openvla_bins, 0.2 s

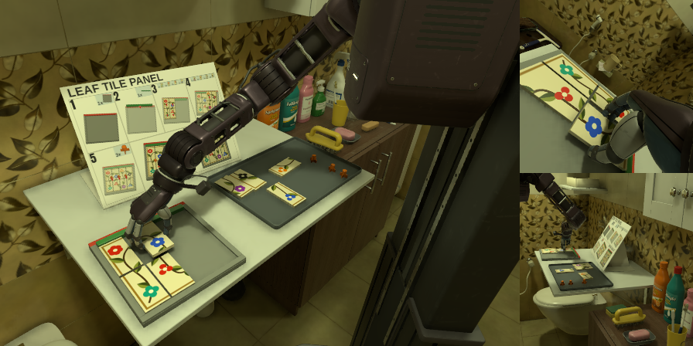R -226 137 751, -5 83 55, -77 32 -55, 45, tips 12 10 104, 20 68 106, 5 69 105, -9 35 48, -18 34 43. Base. Camera 577, 5 -83 -55

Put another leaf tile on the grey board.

127 132 131 128 128 128 96 128 128 128 128 128 128 128 128 128 128 128 128 128 128 128 128 128 128
